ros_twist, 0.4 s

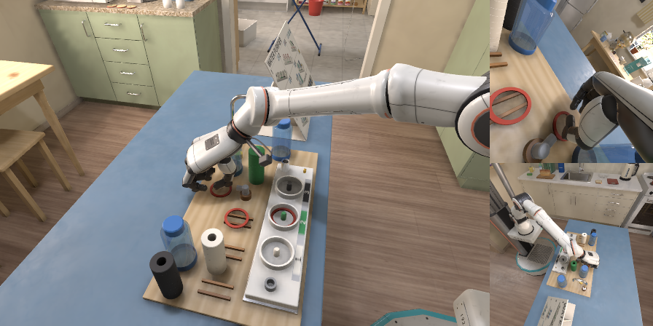R 802 -215 16, 9 -12 -99, 89 45 3, 3, tips 24 49 155, 26 85 157, 8 61 105, -14 57 94, -31 55 85. Base. Camera 543 294 606, 22 -72 -66, -96 -28 -2

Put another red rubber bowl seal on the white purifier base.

twist: {linear: {x: 0.002, y: 0.001, z: -0.015}, angular: {x: 0.00, y: 0.00, z: 0.00}}
gripper: {position: 0.003}
thumb: {thumb_x: 0.000, thumb_y: 0.000, thumb_z: 0.000}
index: {index_x: 0.000, index_y: 0.000, index_z: 0.000}
middle: {middle_x: 0.000, middle_y: 0.000, middle_z: 0.000}
ring: {ring_x: 0.000, ring_y: 0.000, ring_z: 0.000}
little: {little_x: 0.000, little_y: 0.000, little_z: 0.000}
cmd_vel: {linear: {x: 0.000, y: 0.000}, angular: {z: 0.000}}
